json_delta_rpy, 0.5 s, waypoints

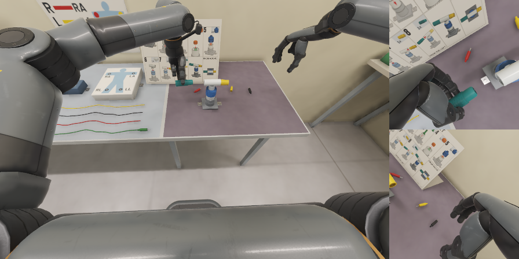R 600 -365 216, 0 -1 -100, 97 25 0, 58, tips 17 10 123, 27 83 125, 6 84 125, -13 40 67. L 616 30 136, -59 -8 -80, -80 -9 60, 20, tips 17 -26 123, 25 -63 125, 6 -63 125, -14 -42 57. Base. Camera 122 -3 483, 57 -2 -82, -4 -100 0

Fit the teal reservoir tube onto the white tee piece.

{"right": {"position": {"x": -0.3, "y": -0.4, "z": 0.1}, "rotation": {"roll": 0.1, "pitch": 0.0, "yaw": 0.0}, "thumb": {"thumb_x": -0.6, "thumb_y": -0.8, "thumb_z": -0.1}, "index": {"index_x": 0.3, "index_y": -0.2, "index_z": 0.0}, "middle": {"middle_x": 0.0, "middle_y": 0.6, "middle_z": 0.0}, "ring": {"ring_x": -0.2, "ring_y": 0.0, "ring_z": 0.1}}, "left": {"position": {"x": 0.6, "y": -42.6, "z": -2.9}, "rotation": {"roll": -0.7, "pitch": 2.9, "yaw": -5.2}, "grip": 0.06, "thumb": {"thumb_x": 0.8, "thumb_y": -7.3, "thumb_z": -1.5}, "index": {"index_x": 0.0, "index_y": 5.1, "index_z": -1.3}, "middle": {"middle_x": 0.0, "middle_y": 3.1, "middle_z": -1.0}, "ring": {"ring_x": 0.2, "ring_y": 0.8, "ring_z": 0.5}}, "base": {"forward": -0.1, "left": 0.0, "turn_left": 0.0}}
